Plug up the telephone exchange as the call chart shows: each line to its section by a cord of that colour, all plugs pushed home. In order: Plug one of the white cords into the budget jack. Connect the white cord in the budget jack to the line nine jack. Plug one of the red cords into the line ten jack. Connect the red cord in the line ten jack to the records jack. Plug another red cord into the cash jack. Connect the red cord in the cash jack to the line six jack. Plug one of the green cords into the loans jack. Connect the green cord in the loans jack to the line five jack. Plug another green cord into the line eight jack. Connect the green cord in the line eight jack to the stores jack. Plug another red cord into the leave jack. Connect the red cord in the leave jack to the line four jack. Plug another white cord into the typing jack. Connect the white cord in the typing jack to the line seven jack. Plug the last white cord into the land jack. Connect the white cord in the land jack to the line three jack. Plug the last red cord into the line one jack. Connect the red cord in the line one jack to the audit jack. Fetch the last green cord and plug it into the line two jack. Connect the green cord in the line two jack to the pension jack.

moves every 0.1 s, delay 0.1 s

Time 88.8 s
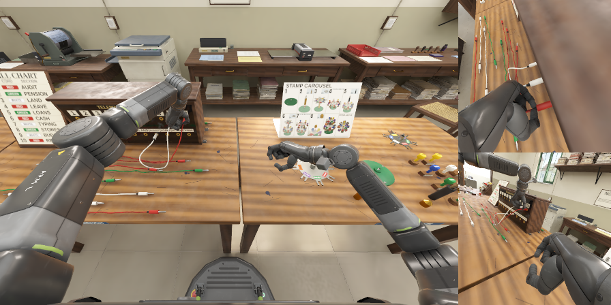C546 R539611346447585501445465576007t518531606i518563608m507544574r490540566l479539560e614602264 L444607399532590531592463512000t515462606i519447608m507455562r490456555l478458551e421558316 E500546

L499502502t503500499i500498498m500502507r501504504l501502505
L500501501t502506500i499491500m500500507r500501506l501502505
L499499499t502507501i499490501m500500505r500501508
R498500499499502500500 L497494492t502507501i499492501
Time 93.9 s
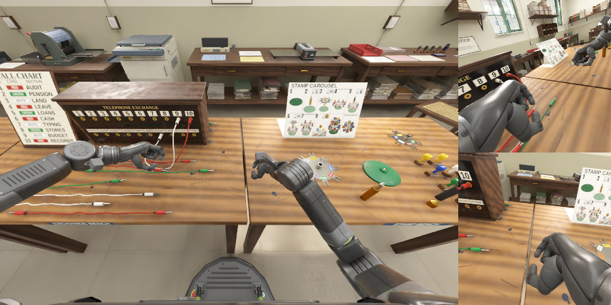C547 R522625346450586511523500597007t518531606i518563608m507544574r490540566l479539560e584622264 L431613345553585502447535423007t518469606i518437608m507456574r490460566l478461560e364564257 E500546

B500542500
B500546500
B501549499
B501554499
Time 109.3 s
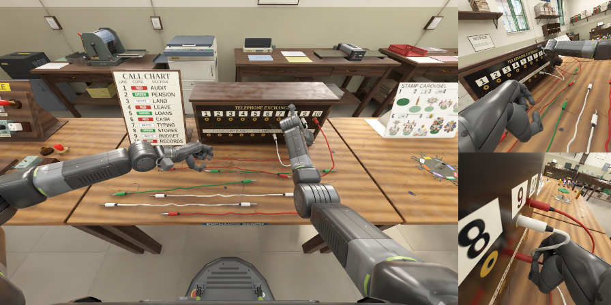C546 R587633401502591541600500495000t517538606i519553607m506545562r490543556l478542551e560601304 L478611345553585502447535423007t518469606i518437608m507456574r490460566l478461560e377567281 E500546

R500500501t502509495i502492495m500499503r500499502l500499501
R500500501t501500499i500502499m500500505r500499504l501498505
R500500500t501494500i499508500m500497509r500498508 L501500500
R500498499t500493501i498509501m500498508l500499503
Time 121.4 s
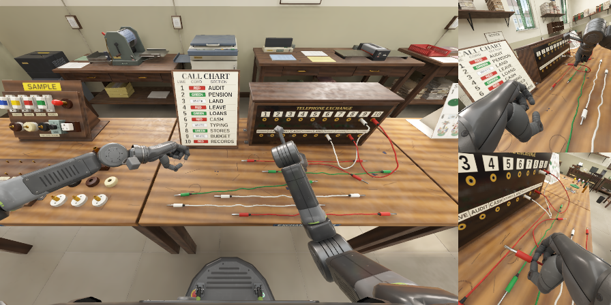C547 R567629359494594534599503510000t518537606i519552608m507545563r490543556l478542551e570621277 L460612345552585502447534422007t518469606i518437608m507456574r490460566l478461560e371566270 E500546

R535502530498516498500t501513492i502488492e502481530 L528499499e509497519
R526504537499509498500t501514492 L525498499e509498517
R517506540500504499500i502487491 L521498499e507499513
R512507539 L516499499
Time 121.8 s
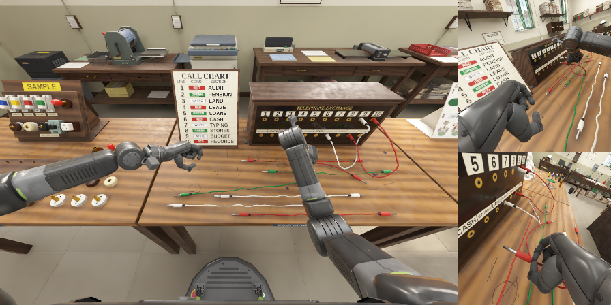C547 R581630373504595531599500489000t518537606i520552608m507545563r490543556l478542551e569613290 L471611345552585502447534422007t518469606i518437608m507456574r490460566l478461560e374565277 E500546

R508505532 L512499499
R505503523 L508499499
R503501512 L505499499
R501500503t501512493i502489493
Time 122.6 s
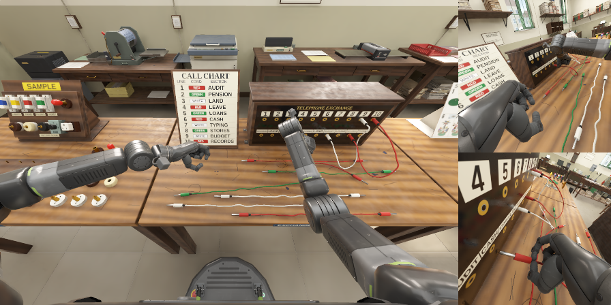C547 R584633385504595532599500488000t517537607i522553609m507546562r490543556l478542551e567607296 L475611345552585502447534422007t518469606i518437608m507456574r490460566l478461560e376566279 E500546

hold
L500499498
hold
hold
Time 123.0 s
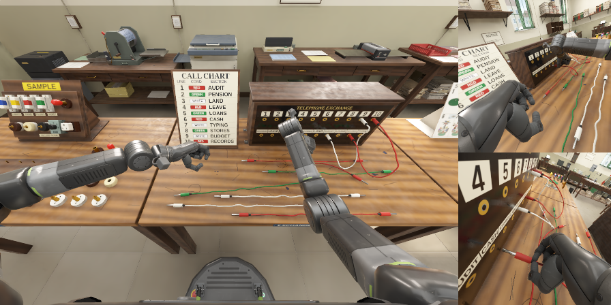C547 R584633385504595532599500488000t516537607i519553609m507546562r490543556l478542551e567607296 L475612345552585502447534422007t518469606i518437608m507456574r490460566l478461560e376566279 E500546

hold
R501500506497498501500
R502500511495496501500
R502499509496496501500
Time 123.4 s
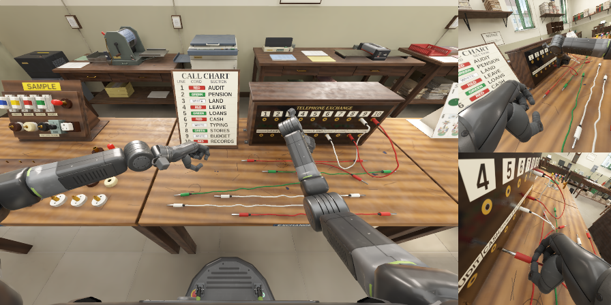C547 R584633388503596529600500491000t516537607i519553609m507546562r490543556l478542551e567604299 L475611345552585502447534422007t518469606i518437608m507456574r490460566l478461560e376566279 E500546

hold
hold
R500498499
hold
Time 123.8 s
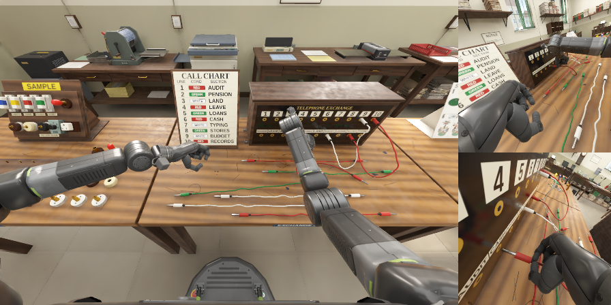C547 R584633388502596527600500493000t516537607i519553609m507546562r490543556l478542551e567603300 L475611345552585502447534422007t518469606i518437608m507456574r490460566l478461560e376566279 E500546

R500499501501500500500
R500498505
R500498508501500500500
R500498508
R501499505
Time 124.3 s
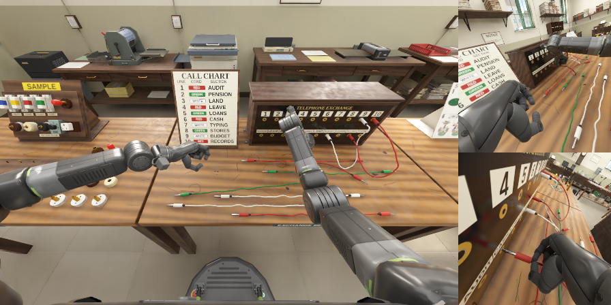C547 R584633391502596528600500492000t516537607i519553609m507546562r490543556l478542551e566601302 L475611345552585502447534422007t518469606i518437608m507456574r490460566l478461560e376566279 E500546

R501498502
hold
hold
hold
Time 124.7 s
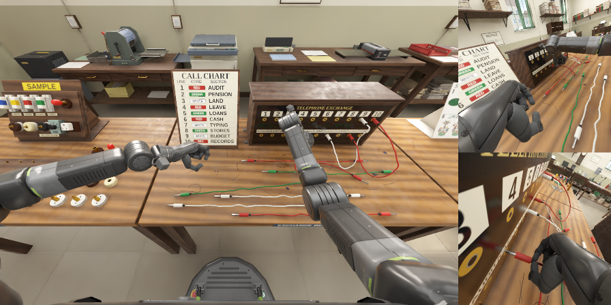C547 R584633392502596528600500493000t516537607i519553609m507546562r490543556l478542551e566600302 L475611345552585502447534422007t518469606i518437608m507456574r490460566l478461560e376566279 E500546

R500499501505499499500
R500498504510499499500
R500499505511500499500
R500498507510500499500
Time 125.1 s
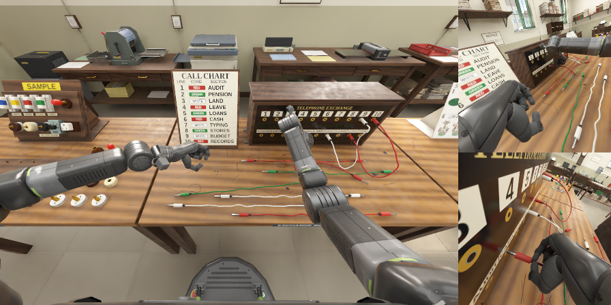C547 R584633393503593536600500493000t516537607i519553609m507546562r490543556l478542551e566603300 L475611345552585502447534422007t518469606i518437608m507456574r490460566l478461560e376566279 E500546

R499498510t502509495i501491494
R499498511t503510495i502490494
R499497512t503511494i501488492
R498497515t503513493i500487492
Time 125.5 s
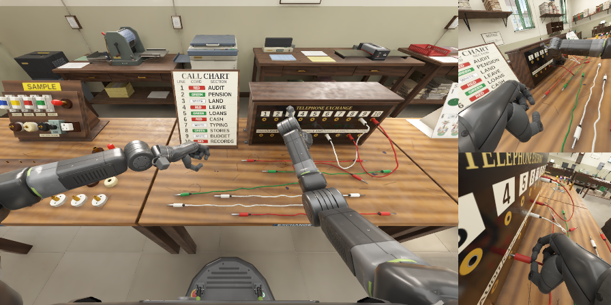C547 R584633397503591542600500493000t515537607i520553609m507546562r490543556l478542551e565602301 L475611345552585502447534422007t518469606i518437608m507456574r490460566l478461560e376566279 E500546

R499499513t504514492i503487491
R499498510i503486491
R499498508
hold
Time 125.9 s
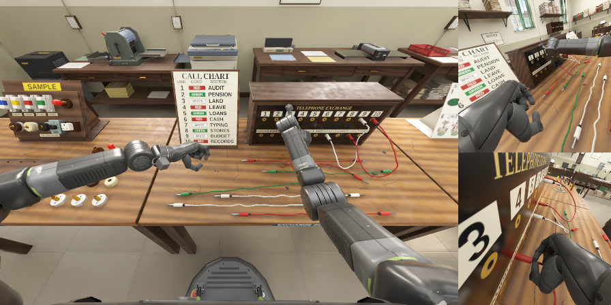C547 R584633400504591542600499493000t515537606i519553608m507546562r490543556l478542551e565600304 L475611345552585502447534422007t518469606i518437608m507456574r490460566l478461560e376566280 E500546

hold
hold
R500499505
R500499502i503486491m500499501
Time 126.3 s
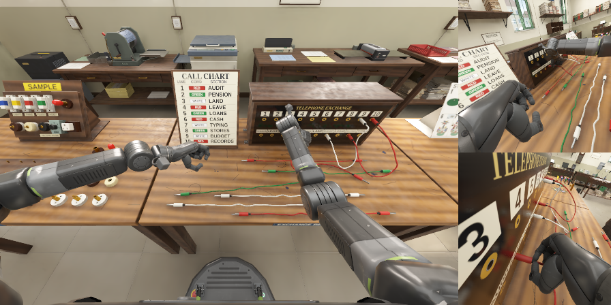C546 R584633400504591542600499493000t515537606i519553608m507546562r490543556l478542551e565600304 L475611345552585502447534422007t518469606i518437608m507456574r490460566l478461560e376566280 E500546

R500499501t504509495i502491494m500499503r500499502l500499501
R500499500t503501498i500501497m500497505r500498506l501498505
R500499500t502494501i499508499m499500507r500499506l501497506
R500497498t502493502i499509500m500500505r500498507l501498506
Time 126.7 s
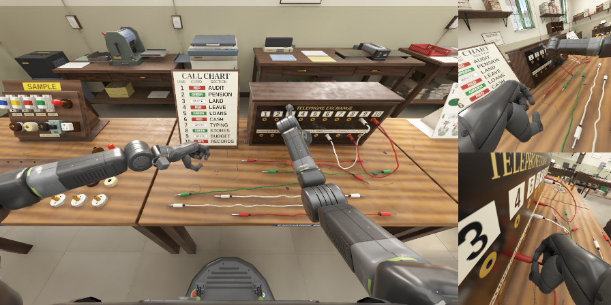C547 R584633399503590542600500493000t516537605i519555607m507543566r490542560l478540554e565601302 L475611345552585502447534422007t518469606i518437608m507456574r490460566l478461560e376566279 E500546

R500493491t502493502i499508501m500500503r500499505 L497499499
R501489483t501497500i500503500m500500502r500499503 L494500499499499500500
R501488474t500500499m500500504r500500502l500500501 L491501499
R500489467i500499500l500500501e512520478 L489501498498499500500
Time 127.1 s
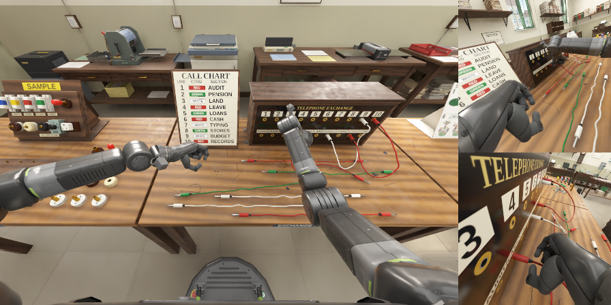C547 R584630394503590543600500493008t518530607i518563608m506544571r490540565l479539558e567605297 L473612345552585501448533421007t518469606i518437608m507456574r490460566l478461560e375565277 E500546

R500490455e515525470 L486502499497498501500
R501489445e516527464 L484503499497498501500
R501489439e515526461 L482504499497498501500
R500488438500499500500e515523460 L480504499496498501500
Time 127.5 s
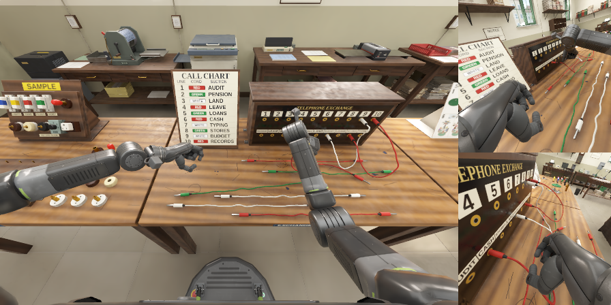C547 R584625375503590543600500494007t518531606i518563608m507544574r490540566l479539559e574616283 L467613345551586499450530419007t518469606i518437608m507456574r490460566l478461560e373564274 E500546

R494488439501494500500e516520457 L478504500495498501500
R486488445502487499500e517517456 L475505500495497501500
R475490459503477498500e517512458 L474505499495497501500
R467492475505469497500e518507463 L474505499495497501500
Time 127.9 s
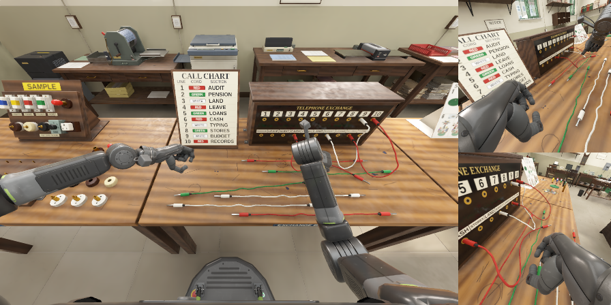C547 R580620352498589545600499506007t518531606i518563608m507544574r490540566l479539559e581623266 L457616345551586495452523415007t518469606i518437608m507456574r490460566l478461560e370563269 E500546

R463494488506465496500e519502469 L475505500496497501500
R461495495506463496500e521499475 L474506500495497502500
R461495499506463496500e523495480 L474506501495497502500
R462495500506464497500e524491485 L474505501495497501500
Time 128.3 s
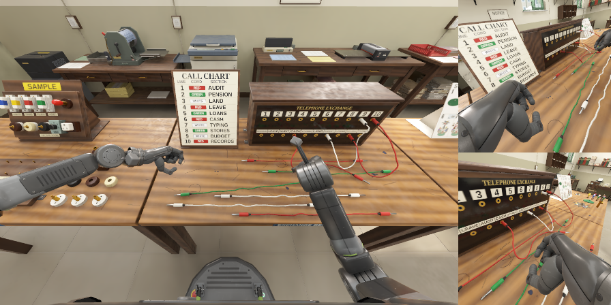C547 R564618347480586547584491553007t518531606i518563608m507544574r490540566l479539559e590623255 L446618344549586492456517412007t518469606i518437608m507456574r490460566l478461560e368563265 E500546

R461495500506463497500e526488489 L474506500495497501500
R461495500506463497500e527486494 L475506500495497501500
R462495500506464497500e527484500 L476505500495497501500
R461494501506464497500 L477505500495497502500
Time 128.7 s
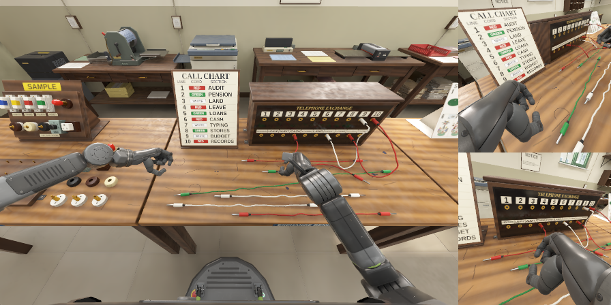C547 R547616346462584539546481587007t518531606i518563608m507544574r490540566l479539559e600618253 L435621344549586488459510409007t518469606i518437608m507456574r490460566l478461560e367562262 E500546

R461494501506463497500 L479504500496498502500
R461494502506463497500 L481504501497498501500
R461495502506463497500 L484503501497498501500
R462494502506464498500 L486503500497498501500
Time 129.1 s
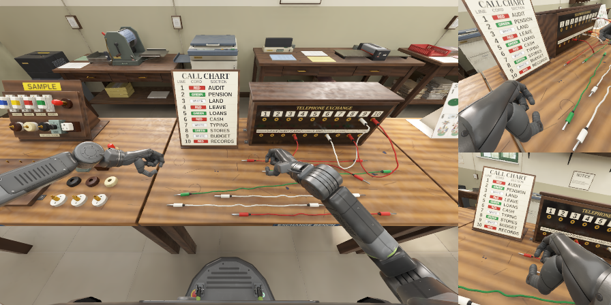C547 R529614345450584522495472596007t518531606i518563608m507544574r490540566l479539559e608609262 L426623344548586485463504407007t518469606i518437608m507456574r490460566l478461560e367562260 E500546

R464494503506466498500 L489502500
R469494503506470498500 L491502500498499500500
R476495502504477499500 L493501500
R483496502503485499500 L495500500
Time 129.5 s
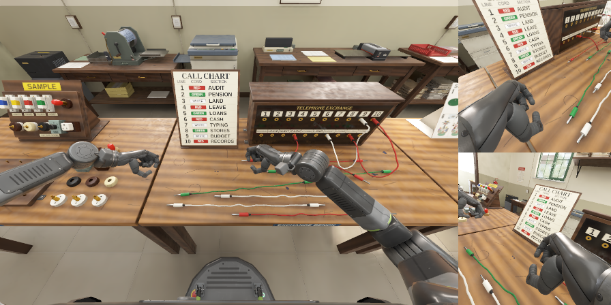C547 R515612345447585505453466581007t518531606i518563608m507544574r490540566l479539559e609602274 L422624344548586482464501407007t518469606i518437608m507456574r490460566l478461560e366562259 E500546

R492497501502492500500 L498499499500500501500
R498498500 L500499499
hold
hold
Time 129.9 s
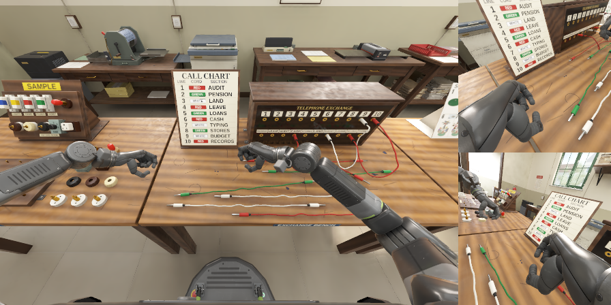C547 R511612345447585501445464575007t518531606i518563608m507544574r490540566l479539559e607601277 L421624344548586482464500407007t518469606i518437608m507456574r490460566l478461560e367562259 E500546

hold
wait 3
B500499500
B500495500
B500489500
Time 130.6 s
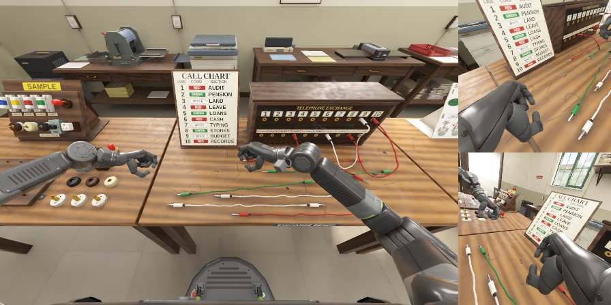C547 R511612345447585501445464575007t518531606i518563608m507544574r490540566l479539559e608601277 L421624344548586482464500407007t518469606i518437608m507456574r490460566l478461560e367562259 E500546

L503498500 B500484500
B500479500
B500473500
B500468500
